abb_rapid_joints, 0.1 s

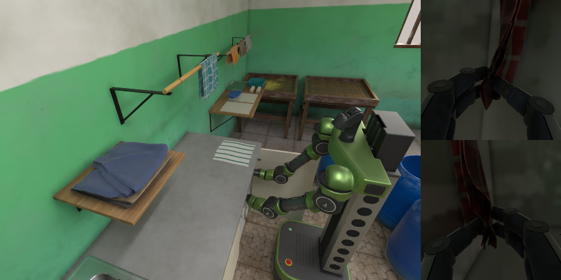R joints 0 27 67 5 -61 -6, 824 -192 591, 95 11 -29, 29 0 96, 1, tips 0 -11 146, 12 6 148, -12 7 147. L joints -22 37 50 -8 -54 18, 825 -32 589, 95 -13 -29, -29 1 -96, 0, tips 0 7 146, 12 -10 148, -12 -8 147. Torso joints 314. Base. Camera 338 1012 1838, 30 -77 -56, -94 -33 -5
T_ROB_R: MoveAbsJ [-0.5,27.2,66.6,5.3,-60.6,-6.1], vmax, fine, tool0;
T_ROB_R: g_MoveTo 0.5;
T_ROB_R: Set_thumb [0.0,-11.2,146.3];
T_ROB_R: Set_index [11.5,6.2,148.0];
T_ROB_R: Set_middle [-11.5,6.6,147.4];
T_ROB_L: MoveAbsJ [-22.0,36.8,50.3,-7.9,-54.2,17.9], vmax, fine, tool0;
T_ROB_L: g_MoveTo 0.0;
T_ROB_L: Set_thumb [0.0,7.2,145.6];
T_ROB_L: Set_index [11.5,-9.9,147.9];
T_ROB_L: Set_middle [-11.5,-8.1,146.9];
Set_torso [314.1];
Set_base [0.0,0.0,0.0];

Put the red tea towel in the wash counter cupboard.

T_ROB_R: MoveAbsJ [-0.5,26.9,68.4,5.0,-67.7,-5.3], vmax, fine, tool0;
T_ROB_R: g_MoveTo 0.0;
T_ROB_R: Set_thumb [0.0,15.9,131.8];
T_ROB_R: Set_index [11.5,-15.8,136.5];
T_ROB_R: Set_middle [-11.5,-14.1,136.9];
T_ROB_L: MoveAbsJ [-22.1,36.2,52.8,-5.3,-61.3,16.9], vmax, fine, tool0;
T_ROB_L: g_MoveTo 0.2;
T_ROB_L: Set_thumb [0.0,-16.5,131.9];
T_ROB_L: Set_index [11.5,12.0,137.1];
T_ROB_L: Set_middle [-11.5,11.1,137.2];
